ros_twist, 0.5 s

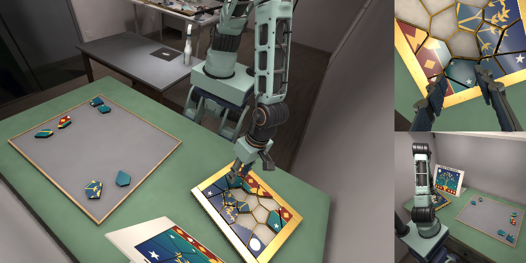R 346 300 70, 2 0 -100, 91 -40 2, 50. Base. Camera 754 327 628, -62 -33 -71, -56 82 11

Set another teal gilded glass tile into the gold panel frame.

twist: {linear: {x: 0.090, y: -0.227, z: 0.003}, angular: {x: -0.01, y: -0.03, z: -0.55}}
gripper: {position: 0.050}
cmd_vel: {linear: {x: 0.000, y: 0.000}, angular: {z: 0.000}}
